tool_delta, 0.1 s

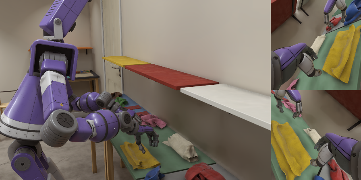R 45 514 1112, 27 96 8, 67 -24 70, 41, tips 15 19 124, 21 75 126, 4 75 125, -13 76 122. L -25 514 1337, 29 95 12, -92 24 32, 42, tips 15 -18 124, 21 -75 125, 4 -75 125, -13 -76 122. Base. Camera 605, 0 22 98, 100 2 0

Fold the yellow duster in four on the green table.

R499508512508504508499t500500500i500500500 L501493510491504486499t500500500i500500500m500501500r500500500 B500500500
